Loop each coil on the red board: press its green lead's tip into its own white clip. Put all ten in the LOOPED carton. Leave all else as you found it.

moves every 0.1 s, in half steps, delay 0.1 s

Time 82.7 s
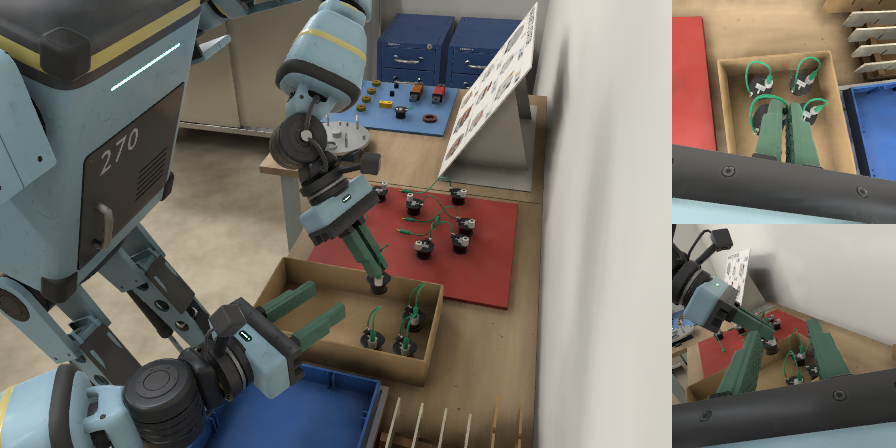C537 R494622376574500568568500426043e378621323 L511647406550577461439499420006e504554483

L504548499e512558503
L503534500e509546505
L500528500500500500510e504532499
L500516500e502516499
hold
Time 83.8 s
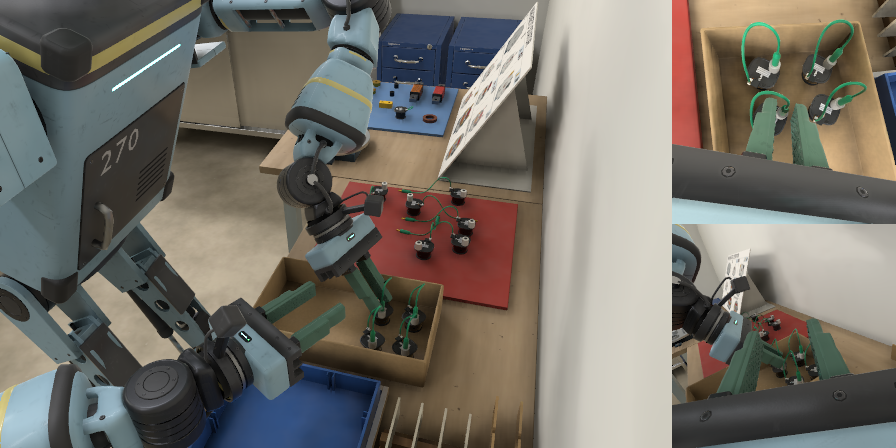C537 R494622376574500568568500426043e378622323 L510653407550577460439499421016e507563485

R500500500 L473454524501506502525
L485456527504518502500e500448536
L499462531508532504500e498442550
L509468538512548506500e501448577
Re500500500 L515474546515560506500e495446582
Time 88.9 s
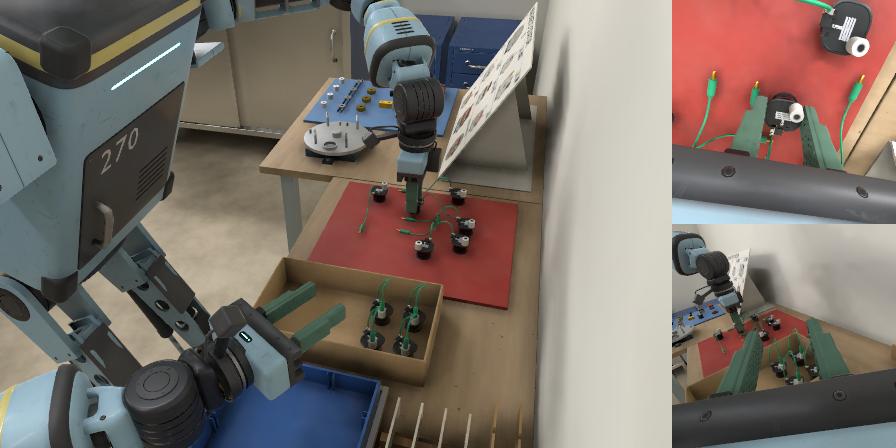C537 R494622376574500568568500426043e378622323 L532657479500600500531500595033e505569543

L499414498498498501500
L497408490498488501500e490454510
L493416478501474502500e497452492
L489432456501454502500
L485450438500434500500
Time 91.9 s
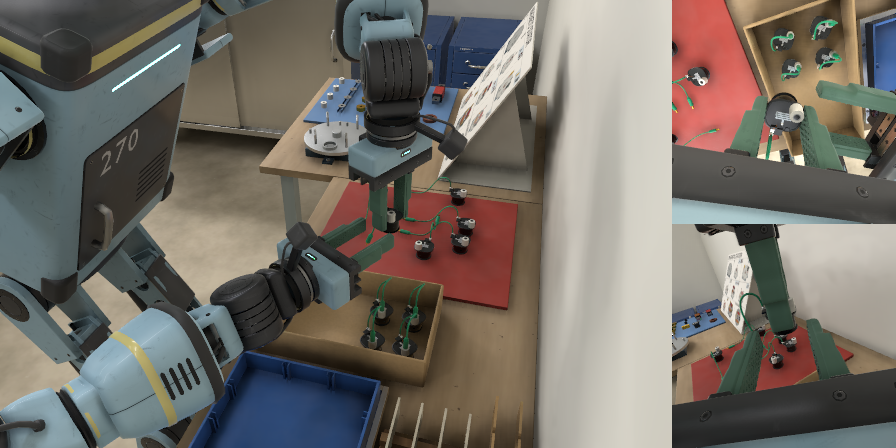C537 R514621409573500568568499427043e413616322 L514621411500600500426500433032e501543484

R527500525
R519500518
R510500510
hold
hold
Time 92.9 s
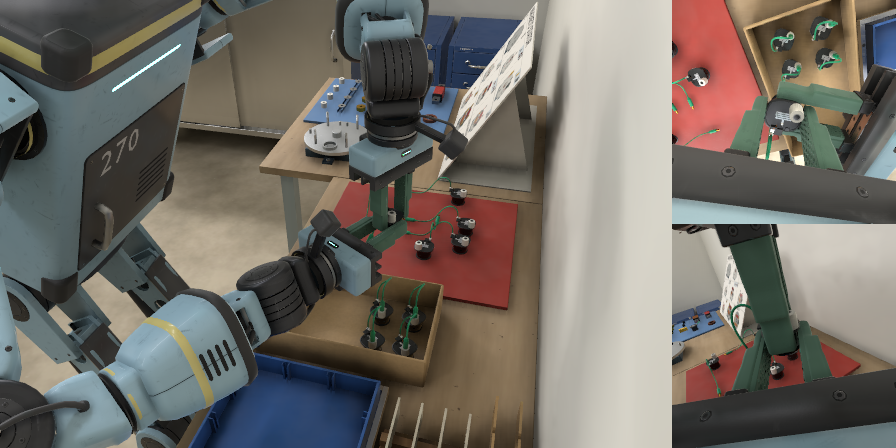C537 R517621413573500568568499427025e420615324 L514621411500600500426500433032e501543484

hold
hold
hold
L498500501500500500513
hold
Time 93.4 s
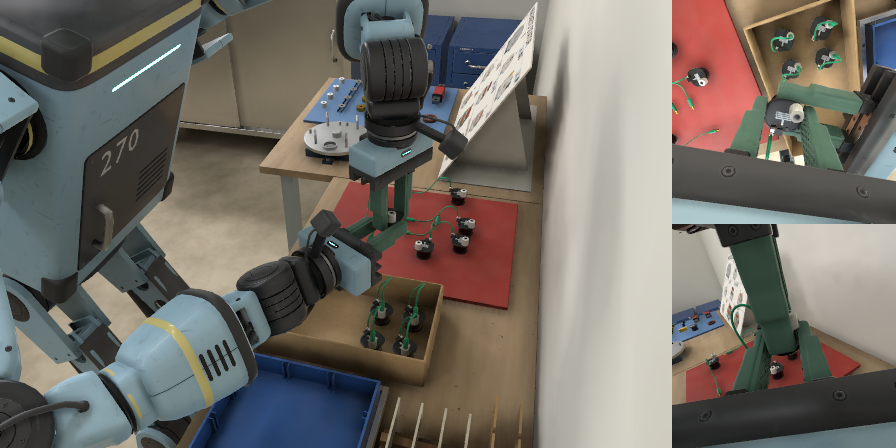C537 R517621412573500568568499427025e420615324 L514621411500600500426500433044e501543484

hold
hold
L500490500
L498472501
L489464511498502497500
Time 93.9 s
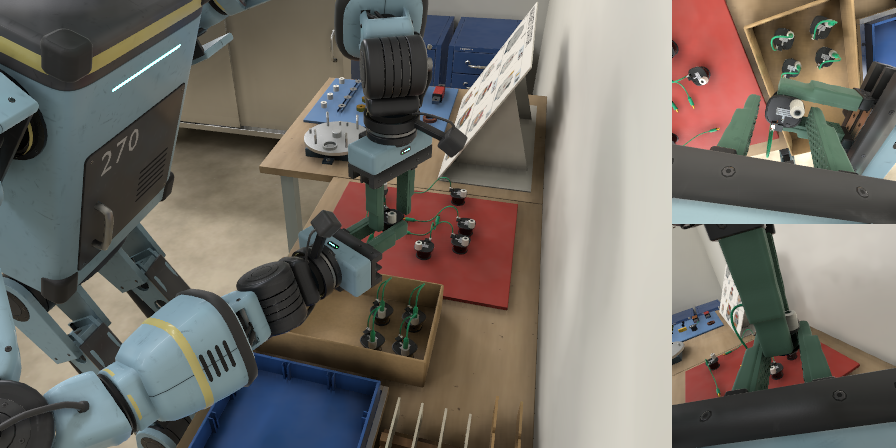C537 R517621412573500568568500427025e420615324 L514618411500600500426500433045e501541485

L477472526491504492500
L469486539485508487500
L461502548481510485500e493456576
L467524543478512484481
L484548525481512485500
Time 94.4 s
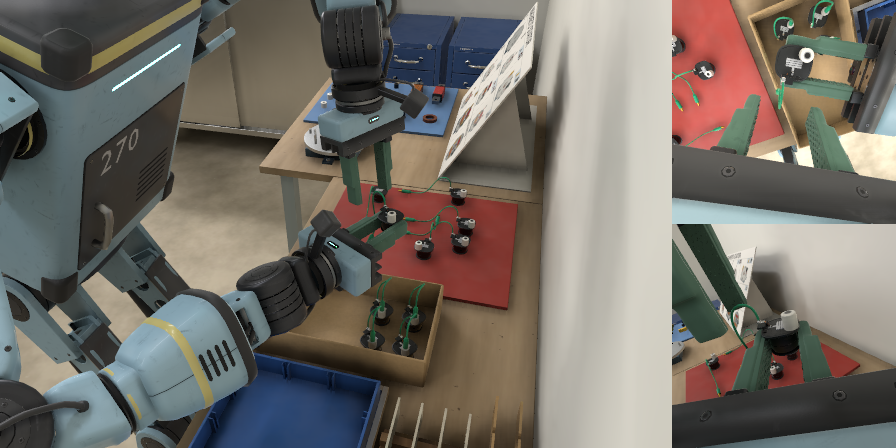C537 R517621413573500568568499427025e420615324 L506617422512598484421500438042e500532501

L497560510486510488500
L504554502488506491500e507514500
L504536499492504493500e505508496
L502516499e502504496
L500502500500500500500
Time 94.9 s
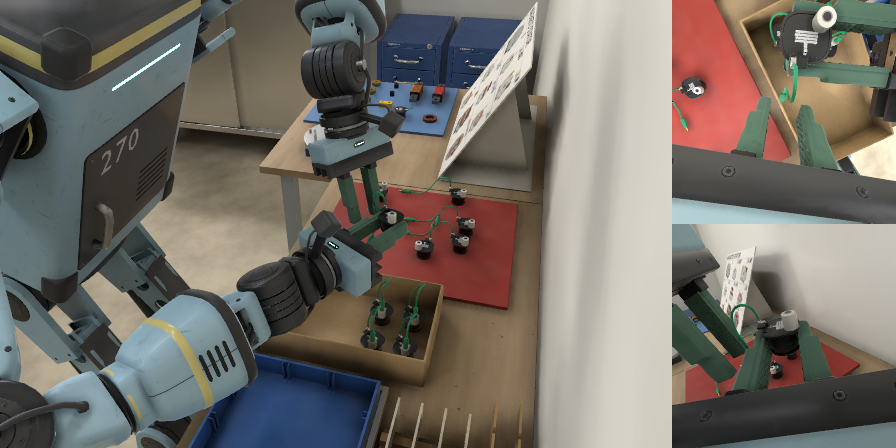C537 R517621413573500568568499427025e420615324 L506628423518595474418500443026e501534502

hold
hold
hold
L503514498
L506524495
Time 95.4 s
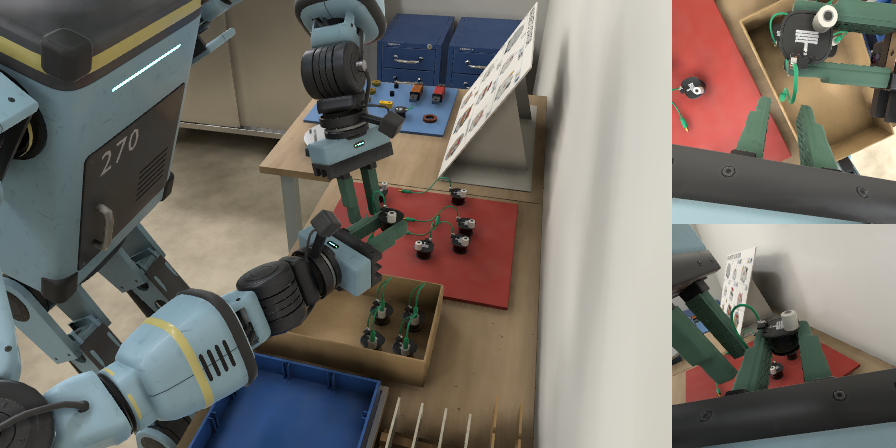C537 R517621413573500568568499427025e420615324 L507630422518595475418500443026e501535502

L506526495
L505522494
L504522495
L504518495
L502512496
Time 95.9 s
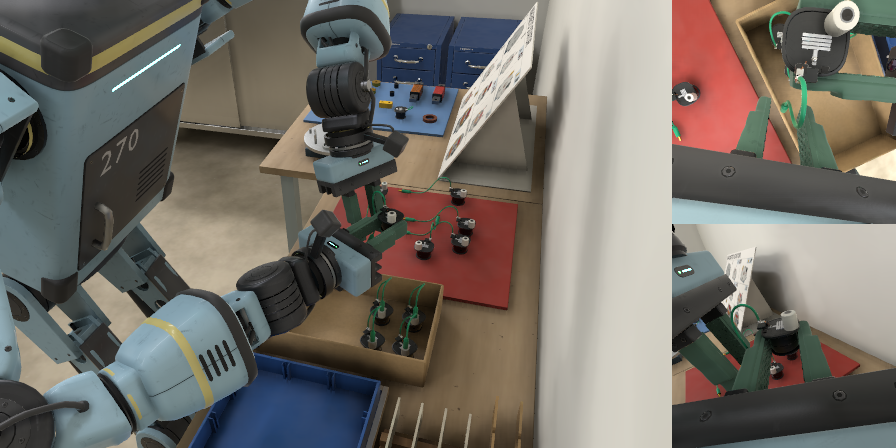C537 R517621413573500568568499427025e420615324 L508635421518595475418500443026e503539499

hold
hold
L500498500500500500474
hold
hold
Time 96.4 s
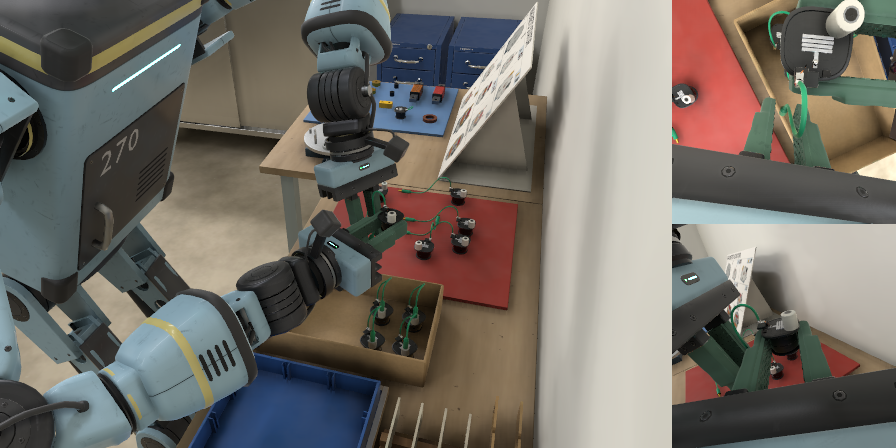C537 R517621413573500568568499427025e420615324 L508636421518595475418500443007e503540499

hold
hold
hold
L498482501496496498500e490480500
L496460498492490493500e486468508
L494438495489482489500e490472523
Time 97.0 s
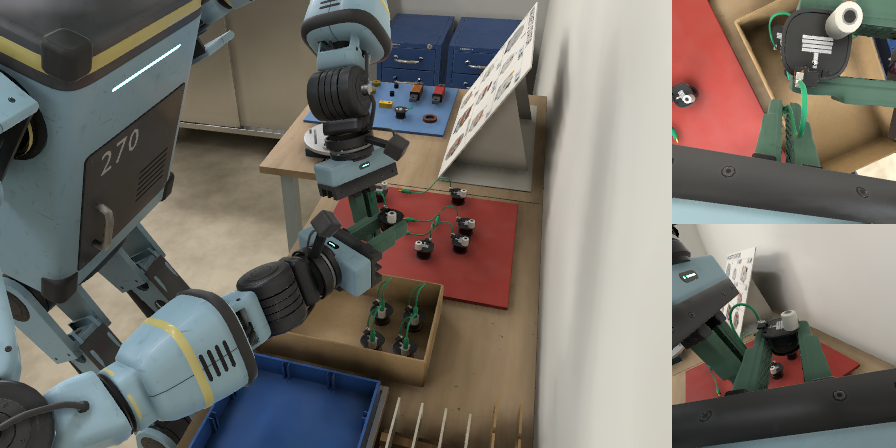C537 R518621413573500568568499427025e420615324 L508633421519594473419500441006e502536499

L494422495483478485500e486468528
L495412494482476483500
L494412489482474483500e479464516
L506430478484474482500e493488500
L522454466485476484500
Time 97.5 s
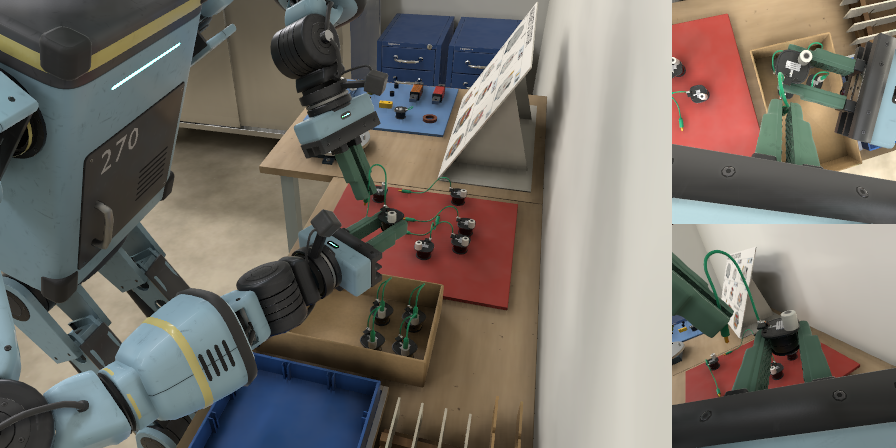C537 R517621413573500568568499427025e420615324 L507610418542584466436501423006e498528504

L534476456485480487500
L537494453489484489500
L527506466492490493500
L515514483496496495500
L506512495
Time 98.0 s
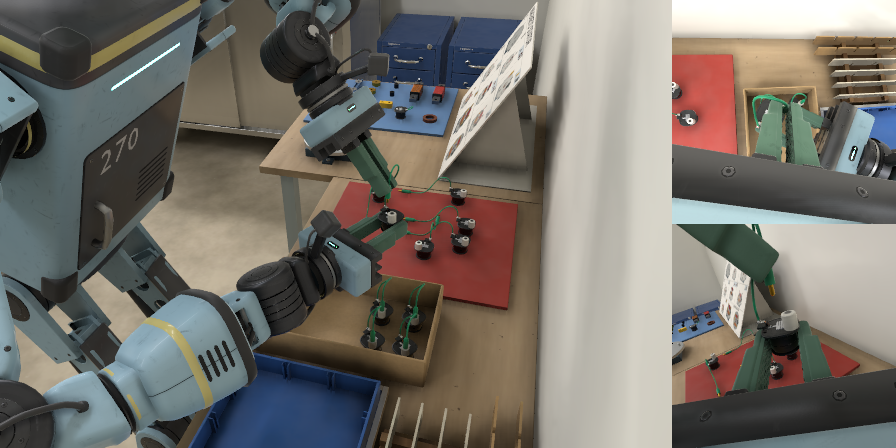C537 R517621412573500568568500427025e420615324 L514608408553577465446498416006e498531496

hold
hold
hold
L500506500502500499500
L501510502502500496500
L501512502
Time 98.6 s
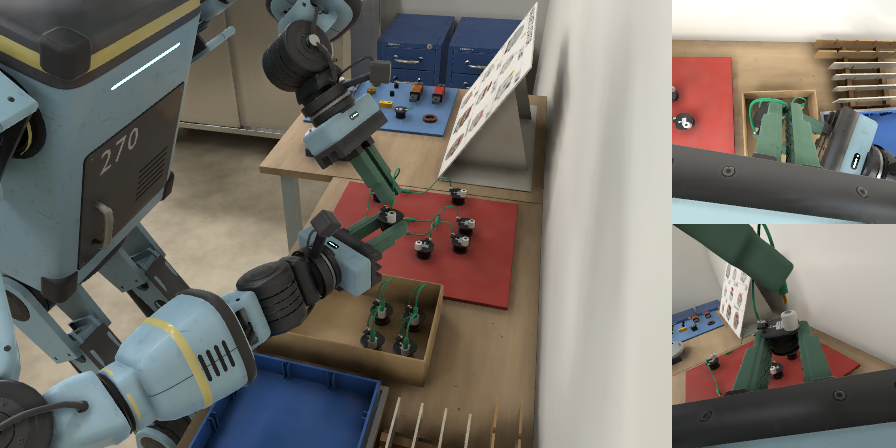C537 R517621413573500568568499427025e420615324 L515610408555576465446500416006e499532495

L500512500e498502491
L500520500e500504490
L500528500
L498536501
L500540503
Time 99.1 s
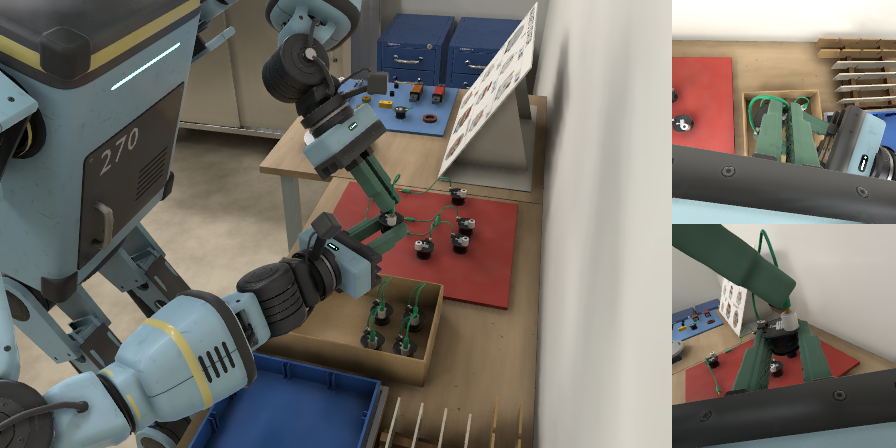C537 R517623412573501568568500427025e420615324 L515614408556575464446500416006e499534493

L500532503
L500524503
L500512503
L500500503
L500490503
